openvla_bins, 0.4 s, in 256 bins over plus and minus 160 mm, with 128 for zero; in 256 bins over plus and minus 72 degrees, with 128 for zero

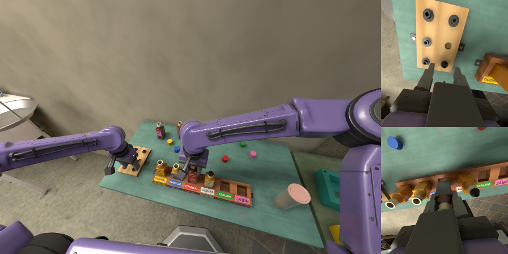R 11 168 506, 0 69 72, 97 16 -16, 38. L -277 182 598, 0 69 72, 97 16 -16, 49. Base. Head 5 46. Camera 1360, 0 -69 -72

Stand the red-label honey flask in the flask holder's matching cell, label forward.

128 135 136 128 128 128 82 129 135 135 128 128 128 81 128 128 128 128 128
